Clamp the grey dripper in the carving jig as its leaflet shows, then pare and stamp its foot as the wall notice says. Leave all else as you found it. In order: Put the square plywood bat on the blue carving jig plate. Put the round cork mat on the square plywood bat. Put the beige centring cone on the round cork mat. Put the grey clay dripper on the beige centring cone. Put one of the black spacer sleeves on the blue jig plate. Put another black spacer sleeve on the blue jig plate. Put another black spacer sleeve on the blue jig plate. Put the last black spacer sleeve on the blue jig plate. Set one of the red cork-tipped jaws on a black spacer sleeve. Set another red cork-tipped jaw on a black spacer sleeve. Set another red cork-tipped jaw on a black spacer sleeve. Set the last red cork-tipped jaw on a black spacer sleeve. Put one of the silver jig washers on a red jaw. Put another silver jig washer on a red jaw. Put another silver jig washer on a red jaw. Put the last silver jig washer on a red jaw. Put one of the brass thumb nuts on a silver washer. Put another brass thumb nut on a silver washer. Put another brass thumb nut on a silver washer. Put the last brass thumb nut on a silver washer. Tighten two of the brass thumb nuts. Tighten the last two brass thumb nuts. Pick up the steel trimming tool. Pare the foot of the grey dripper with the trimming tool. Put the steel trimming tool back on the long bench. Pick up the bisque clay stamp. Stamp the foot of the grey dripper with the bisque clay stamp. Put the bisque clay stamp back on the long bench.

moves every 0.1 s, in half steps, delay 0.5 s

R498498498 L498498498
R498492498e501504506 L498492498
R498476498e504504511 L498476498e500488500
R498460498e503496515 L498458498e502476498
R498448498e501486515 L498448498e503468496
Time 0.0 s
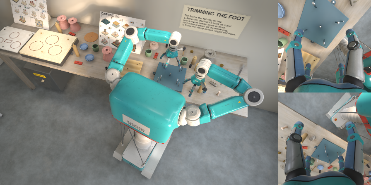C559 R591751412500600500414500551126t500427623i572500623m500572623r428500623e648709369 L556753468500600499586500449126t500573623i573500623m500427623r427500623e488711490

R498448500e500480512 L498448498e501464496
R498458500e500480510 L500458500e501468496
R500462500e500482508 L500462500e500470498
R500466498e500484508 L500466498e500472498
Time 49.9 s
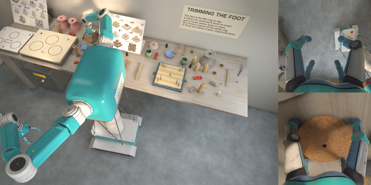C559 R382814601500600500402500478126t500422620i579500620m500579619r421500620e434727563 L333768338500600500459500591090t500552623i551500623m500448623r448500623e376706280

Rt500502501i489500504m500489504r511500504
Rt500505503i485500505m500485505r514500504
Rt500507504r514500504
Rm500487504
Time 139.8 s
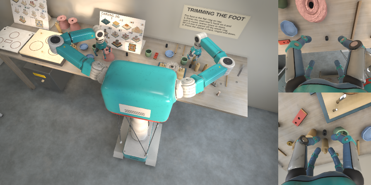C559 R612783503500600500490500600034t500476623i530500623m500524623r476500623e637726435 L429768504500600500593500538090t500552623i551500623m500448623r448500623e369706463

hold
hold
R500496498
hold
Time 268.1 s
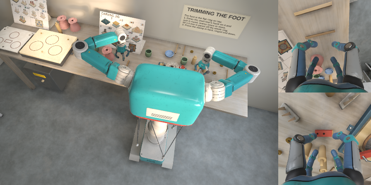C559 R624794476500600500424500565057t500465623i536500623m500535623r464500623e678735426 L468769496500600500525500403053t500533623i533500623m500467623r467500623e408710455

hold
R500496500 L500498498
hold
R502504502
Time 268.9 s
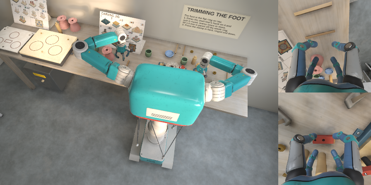C559 R624804475500600500424500565057t500465623i536500623m500535623r464500623e677741426 L468769496500600500525500403053t500533623i533500623m500467623r467500623e408710455

R500522500
R500516500
hold
R498502498
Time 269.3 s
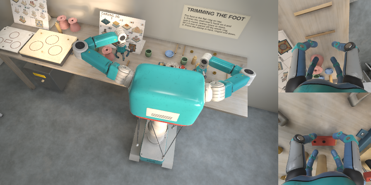C559 R625809476500600500424500565057t500465623i536500623m500535623r464500623e676744426 L468769496500600500525500403053t500533623i533500623m500467623r467500623e408710455

hold
hold
Rt500509500i492500500m500491500r509500500
Rt500512500i488500500m500488500r512500500
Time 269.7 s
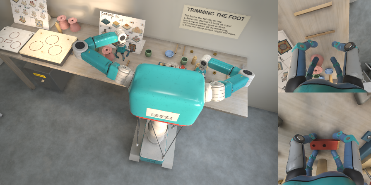C559 R625813476500600500424500565057t500465623i536500623m500535623r464500623e675746426 L468769496500600500525500403053t500533623i533500623m500467623r467500623e408710455

Rt500513500m500488500r512500500
Rt500507499i490500500m500494500r506500500
Rt500503499i499500500m500498500r501500500
Rt500507497i492500497m500491496r509500496
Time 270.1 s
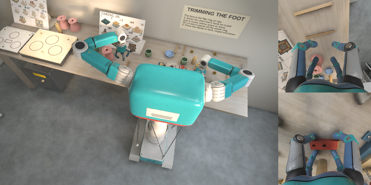C559 R625813476500600500424500565057t500465623i536500623m500535623r464500623e675746426 L468769496500600500525500403053t500533623i533500623m500467623r467500623e408710455

Rt500512496i484500494m500483493r517500493
R500502500t500516494i479500491m500478490r522500490
Rt500515494m500480491r520500491
Rr518500492
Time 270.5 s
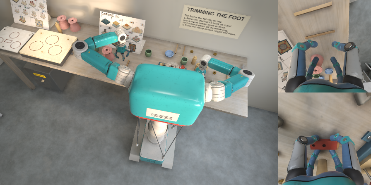C559 R625812476501600500424501565041t500472624i527500624m500527624r473500624e675746426 L468769496500600500525500403053t500533623i533500623m500467623r467500623e408710455

Rm500482492
hold
hold
R500482500
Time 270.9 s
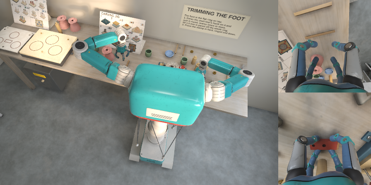C559 R625813476500600500424500565037t500473623i527500623m500524622r476500622e675746426 L468769496500600500525500403053t500533623i533500623m500467623r467500623e408710455

R500458500
R500428500
R500404498500502500500
R500388498
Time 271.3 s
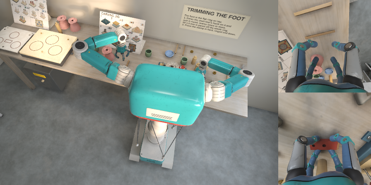C559 R625813476500600500424500565037t500473623i527500623m500524622r476500622e675746426 L468769496500600500525500403053t500533623i533500623m500467623r467500623e408710455

R498382498e507434507
R496378501500496500500e502436511
R487380504500488500500e494446517
R461398512498468500500m501482492e475460542
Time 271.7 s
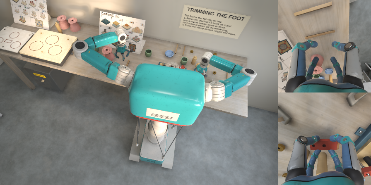C559 R625802477500600500424500565037t500473623i527500623m500524622r476500622e676742426 L468769496500600500525500403053t500533623i533500623m500467623r467500623e408710455

R434420521498448498500m501482492e456472565
R414452530500432498500m501482492e445486572
R406478532500424500500m502482492
R403494534500422500500m502482492
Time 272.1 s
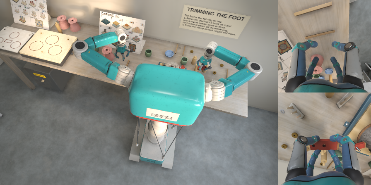C559 R624777477500600501423499564037t500473623i527500623m500524622r476500622e678729427 L468769496500600500525500403053t500533623i533500623m500467623r467500623e408710455

R403500534500422500500m502482492
R403498534502422500500m502482492
R404498532502422500500m502482492
R402496531502422500500m502482492
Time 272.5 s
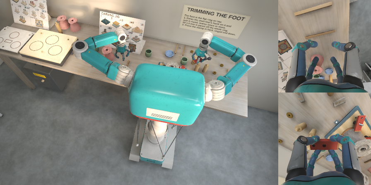C559 R607762483500600500402500521037t500473623i527500623m500524622r476500622e666722443 L468769496500600500525500403053t500533623i533500623m500467623r467500623e408710455

R402496533500422500500m502482492
R403500534502422498500m502482493
R406506532502424498500m502482493
R415526528502430500500i479499491m502482493
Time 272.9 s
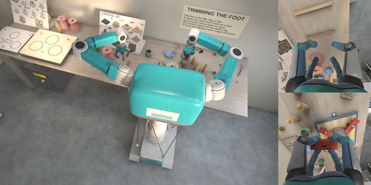C559 R586763490500600500407500464037t500473623i527500623m500524622r476500622e649723456 L468769496500600500525500403053t500533623i533500623m500467623r467500623e408710455

R428548524500440500500m503482492
R452566515500460500500i479499491m503482492
R474574507502478500500i479499491m503482492
R489566502i479499491m503482492
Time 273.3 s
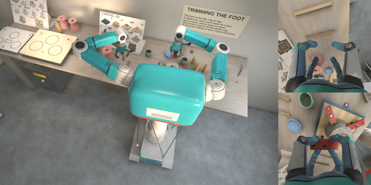C559 R568763497500600500436500423037t500473623i527500623m500524623r476500622e633722463 L468769496500600500525500403053t500533623i533500623m500467623r467500623e408710455

R498550500i479499491m503482492r517499493
R500526498i479499491m503482492r517499493
R500506498i479499491m503482492r517499493
Ri479499491m503482492r518499493
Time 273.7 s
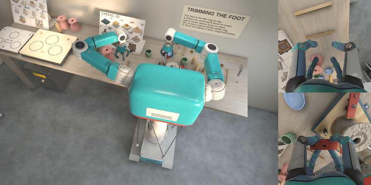C559 R554777501501600500469500405037t500473623i527500623m500524623r476500622e617728465 L468769496500600500525500403053t500533623i533500623m500467623r467500623e408710455

Ri479499491m503482492r518499493
R500498498i479499491m503482492r518499493
R504506493i479499491m503482492
R504516489i479499490m503482491r517499492
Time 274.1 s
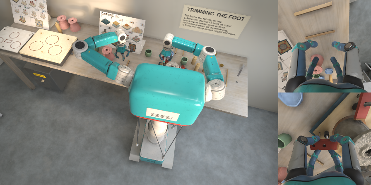C559 R554784501500600500470500405037t500473623i527500623m500524623r476500623e616732465 L468769496500600500525500403053t500533623i533500623m500467623r467500623e408710455

R502520488i479499491m503482492r517499492
R502518490i479499490m504482492r517499492
R501516494m504482492r517499492
R500514498i479499491m504482492r517499493e502504500
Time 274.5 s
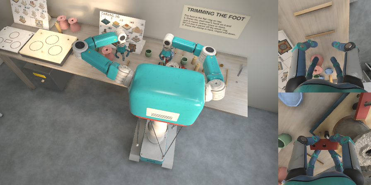C559 R554785501500600500470500405037t500473623i527500623m500524623r476500623e617733465 L468769496500600500525500403053t500533623i533500623m500467623r467500623e408710455

R500508498i479499491m504482492r517499493e502500500
Ri479499491m504482492r517499493
Ri479499491m504482492r517499493
Ri479499491m504482492r517499493
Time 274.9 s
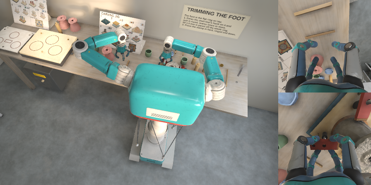C559 R554789499500600500470500405037t500473623i526500623m500524623r476500623e618735464 L468769496500600500525500403053t500533623i533500623m500467623r467500623e408710455

R498500500i479499491m504482492r517499493
R498514500i479499491m504482492r517499493
R500528498i479499491m504482492r517499493
R500528498i479499491m504482492r517499493
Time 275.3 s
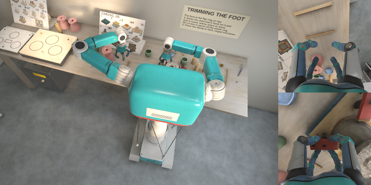C559 R555791499500600500470500405037t500473623i526500623m500524623r476500623e618735464 L468769496500600500525500403053t500533623i533500623m500467623r467500623e408710455

R500522500i479499491m504482492r517499493
R500512498i479499491m504482492r517499493
Ri479499491m504482492r517499493
Ri479499491m504482493r517499493
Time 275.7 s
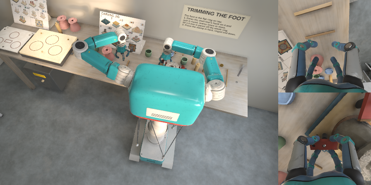C559 R554794499500600500470500405037t500473623i526500623m500524623r476500623e618737464 L468769496500600500525500403053t500533623i533500623m500467623r467500623e408710455

Ri479499491m504482493r517499493
Rt500510496i484499493m503486494r513499495
Rt500504499i494500499m501495499r505500499
Rt500499500i501500500m500501500r499500500
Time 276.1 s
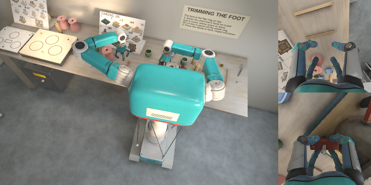C559 R554797499500600500470500405037t500473623i526500623m500524623r476500623e618739464 L468769496500600500525500403053t500533623i533500623m500467623r467500623e408710455

Rt500498500i502500500m500502500r498500500
Rt500497500i503500500m500503500r497500500
Rt500496500i504500500m500504500r496500500
Rt500495500i505500500m500507500r493500500
Rm500507500r493500500
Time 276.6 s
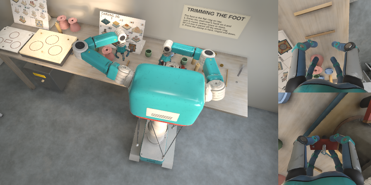C559 R554797499500600500470500405038t500473623i527500623m500524623r476500623e618739464 L468769496500600500525500403053t500533623i533500623m500467623r467500623e408710455

Rt500499500i502500500m500504500r496500500
hold
hold
hold
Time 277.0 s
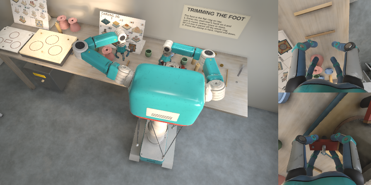C559 R555798499500600500470500405048t500468623i532500623m500529623r471500623e618739464 L468769496500600500525500403053t500533623i533500623m500467623r467500623e408710455

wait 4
R500480498
R498462500
R497446505
R496440507
R496444507
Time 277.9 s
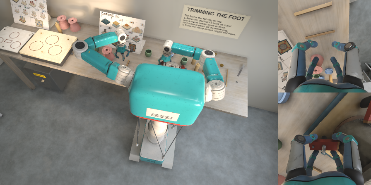C559 R554798499500600500470500405053t500467623i534500623m500533623r467500623e618739464 L468769496500600500525500403053t500533623i533500623m500467623r467500623e408710455

R497460504
R498478502
hold
hold
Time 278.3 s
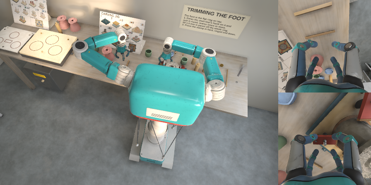C559 R554789500500600500470500405053t500467623i534500623m500533623r467500623e618736464 L468769496500600500525500403053t500533623i533500623m500467623r467500623e408710455

hold
Rt500498501i503500501m500502501r497500501
Rt500488503i516500502m500511503r486500502
R500496498t500476503i539500499m500525503r464500500
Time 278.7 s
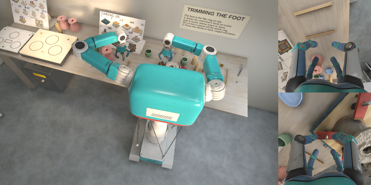C559 R554783501500600500470500405053t500467623i534500623m500533623r467500623e617731465 L468769496500600500525500403053t500533623i533500623m500467623r467500623e408710455

Rt500465499i550500491m500531500r444500488
Rt500471497i542500488m500530497r451500484
Ri529500486
Ri516500490r488500491
Ri510500493r494500495
hold
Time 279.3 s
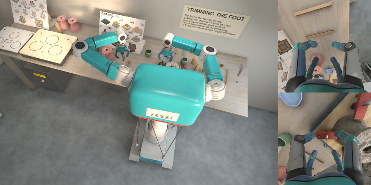C559 R554783501500600500470500405084t500451627i556500626m500548627r446500626e617731465 L468769496500600500525500403053t500533623i533500623m500467623r467500623e408710455

R500488498t500509500m500492500
R500470498t500512500m500488500
R511460494t500512500m500489500
R533464486t500509499m500490499
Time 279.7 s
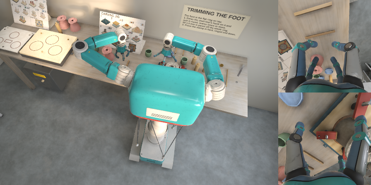C559 R554782501500600500470500405126t500428623i591500612m500571624r409500613e617731465 L468769496500600500525500403053t500533623i533500623m500467623r467500623e408710455

R560474477500502500500t500507500m500489500
R577484471t500505500m500489500
R584490468498504500500t500505500m500488500e588496477
R590494467t500506500m500489499
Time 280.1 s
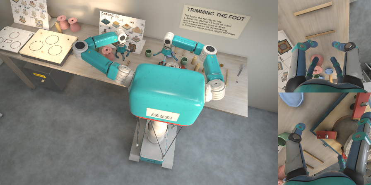C559 R554779501500600500470500405113t500437624i596500608m500563624r404500609e618729465 L468769496500600500525500403053t500533623i533500623m500467623r467500623e408710455

R593496466500502500500t500507500m500489496
R593498466500502500500t500508500m500488492
R593498464498504500500t500508500m500487489
R593498466498504500500t500508497m500488491
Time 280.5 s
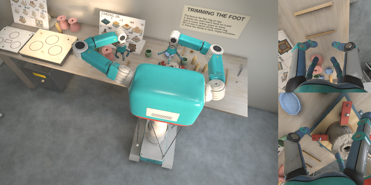C559 R565774497500600500469500405095t500444623i596500608m500553623r404500609e629728464 L468769496500600500525500403053t500533623i533500623m500467623r467500623e408710455

R595498466t500508495m500489495
R595498466500502500500t500510491m500490498
R593496466500504500500t500512490m500494499
R593496466t500511493m500495500
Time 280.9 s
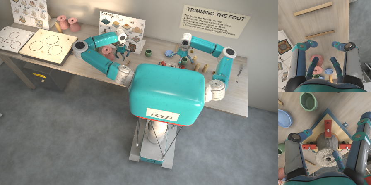C559 R585774490500600501467500406074t500452623i596500608m500539620r404500609e648728456 L468769496500600500525500403053t500533623i533500623m500467623r467500623e408710455

R593498466500502500500t500508496m500497500
R593498466500504500500t500506499
R593498466t500505500
R592498468498502500500t500505500
